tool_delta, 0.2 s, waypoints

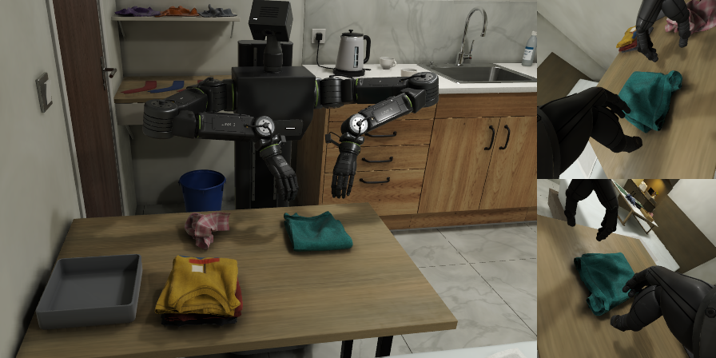R 66 631 1264, 2 100 -3, 64 -3 -77, 42, tips 12 12 105, 18 67 105, 3 67 105, -11 67 102, -23 69 92. L 226 631 1290, -1 100 -3, 34 3 94, 42, tips 12 -12 105, 18 -67 106, 3 -67 105, -11 -67 102, -23 -68 92. Base. Camera 1489, 1 42 91, 100 -2 0

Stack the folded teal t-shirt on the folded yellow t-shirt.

R487515495499500502501t500500500i500500500m500500500r500500500l500500500 L488485495502500498501t500500500i500500500m500500500r500500500l500500500 B500500500
